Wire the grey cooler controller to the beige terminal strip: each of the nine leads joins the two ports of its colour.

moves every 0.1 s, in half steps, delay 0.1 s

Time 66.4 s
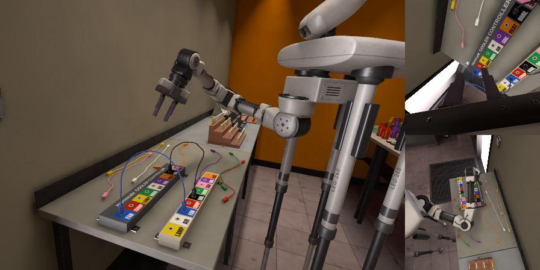C515 R459541442464590474585543529032e530527522

R408524561469514485500
R413542556471514484500
R420558549471514481500e478566480
R438580537471514481500e482572481
R457598522472514480500e490574484
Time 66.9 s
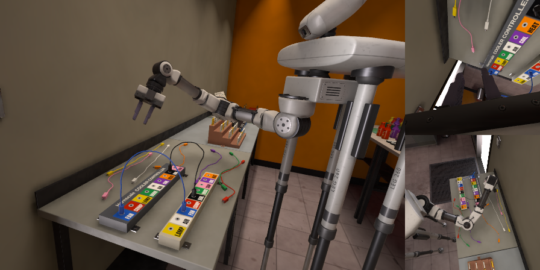C515 R437550456472585455594534507032e526540521

R481612507474514478500e507578493
R500614494474512478500e517584495
R512614489472512477500e520586492
R512612486474512475500e519580488
R509604486478510477500e514570483
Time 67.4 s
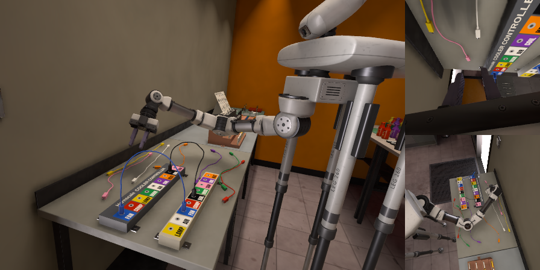C515 R435578457482576438598515491032e528560518

R507592485481508480500e510558482
R505574485486504486500e506542483
R502558487492502491500
R500534492
hold
